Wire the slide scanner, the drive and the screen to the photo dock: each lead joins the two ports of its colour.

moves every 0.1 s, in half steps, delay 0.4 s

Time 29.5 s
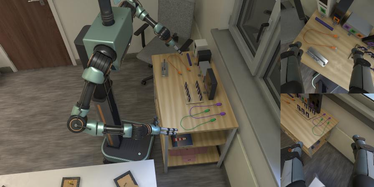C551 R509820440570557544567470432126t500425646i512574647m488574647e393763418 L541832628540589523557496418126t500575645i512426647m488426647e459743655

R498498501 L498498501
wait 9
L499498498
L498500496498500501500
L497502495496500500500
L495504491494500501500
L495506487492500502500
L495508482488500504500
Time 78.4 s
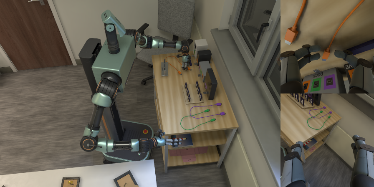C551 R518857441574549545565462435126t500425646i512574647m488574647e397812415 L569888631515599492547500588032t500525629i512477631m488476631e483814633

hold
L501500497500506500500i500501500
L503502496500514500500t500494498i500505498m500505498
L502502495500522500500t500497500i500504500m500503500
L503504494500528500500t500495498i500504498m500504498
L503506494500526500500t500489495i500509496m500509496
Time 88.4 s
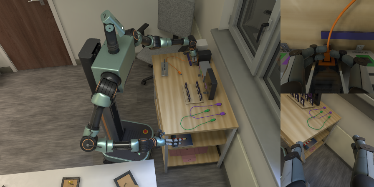C551 R518856441575549545565462434126t500425646i512574647m488574647e397812415 L586882644519598501496500600007t500514629i512492629m488487631e500810626

L497496499
L493498499
L493498499
hold
hold
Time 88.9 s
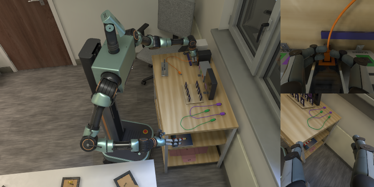C551 R518856441574549545565462434126t500425646i512574647m488574647e397812415 L586882644520598501496500600007t500514629i512492629m488487631e499810626

L496498500t500482487i500513493m500517490
L497498499t500491494i500503498m500508495
Lt500503499i500492501m500497499
Lt500507500i500488501m500493499
Lt500508500i500487501m500492499
Li500493501
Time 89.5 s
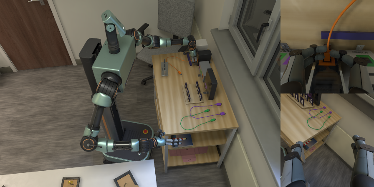C551 R518857441574549545565462434126t500425646i512574647m488574647e397812415 L586882643520598501496500600007t500514630i512492629m488487631e497811627

Lt500502500m500498500
hold
L498496501
hold
hold
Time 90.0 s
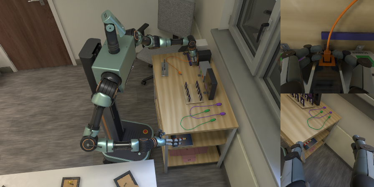C551 R518857441574549545565462435126t500425646i512574647m488574647e397812415 L586882643520598501496500600025t500522629i512480630m488479630e497811627

hold
L496492500
L493484499
L487474496502504499500
L477466490502512499500
L467466484505524497500
L458472475509534495500
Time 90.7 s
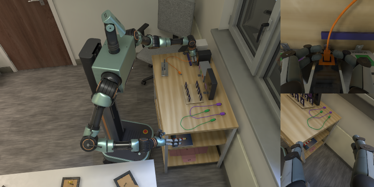C551 R518857441574549545565462435126t500425646i512574647m488574647e397812415 L585881644520598501496500600025t500522629i512479631m488480630e497811627

L449478468512542496500
L446480465514548497500
L444484462512552498500
L446490461510552502500
L447502462505552506500
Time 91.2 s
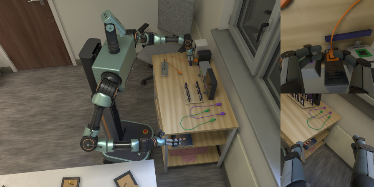C551 R518857441574549545565462435126t500425646i512574647m488574647e397812415 L578874639522597502516494599025t500522629i512479631m488480630e487809636

L448512464500552509500
L450520470495550512500
L453528470491550514500
L458534472490546512500
L462538475489540510500
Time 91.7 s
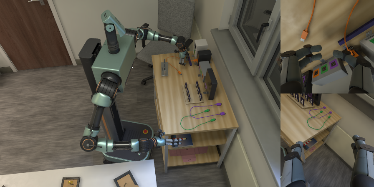C551 R518857441574549545565462435126t500425646i512574647m488574647e397812415 L563872629522598501560486579025t500522629i512479631m488480630e475802647

L473534483493528508500
L483528489497518504500
L490522494
L496514500500502500500
L498506501
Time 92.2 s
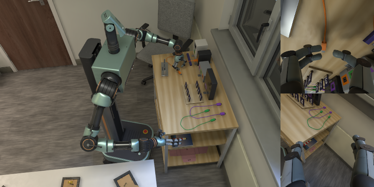C551 R518857441574549545565462435126t500425646i512574647m488574647e397812415 L552881621509599486587499548025t500522629i512479631m488480630e471804646

hold
hold
L500504500
L500514500
L499522498500502500500
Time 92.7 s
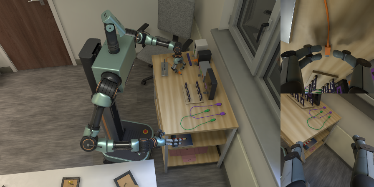C551 R518857441574549545565462435126t500425646i512574647m488574647e397812415 L550886620507599485590500543025t500522629i512479631m488480630e470809643

L497524499
L498518501
L498510501
hold
hold
hold
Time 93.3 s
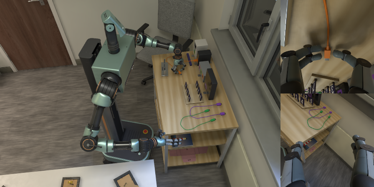C551 R518857441574549545565462435126t500425646i512574647m488574647e397812415 L551890620507599485591500542025t500522629i512479631m488480630e471812639

Lt500494500i500505500m500505500
L498500501
Li500505500
Lt500497500i500505500m500505500
Lt500498500i500504500m500505500
Lt500497500i500504500m500502500
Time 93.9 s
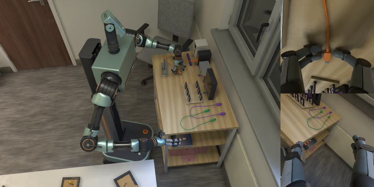C551 R518857441574549545565462435126t500425646i512574647m488574647e397812415 L551892620507599485591500543023t500521629i512480630m488481630e471813639

Lt500502500i500504501m500499500
Li500504501
Lt500497498i500502499m500503499
Lt500488493i500507495m500510495
Lt500481488i500512491m500516491
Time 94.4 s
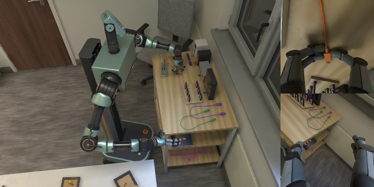C551 R518857441574549545565462435126t500425646i512574647m488574647e397812415 L551892620507599485591500543011t500515630i512488630m488486631e471813639

Lt500480487i500514491m500517490
hold
hold
Li500514492m500518490
hold
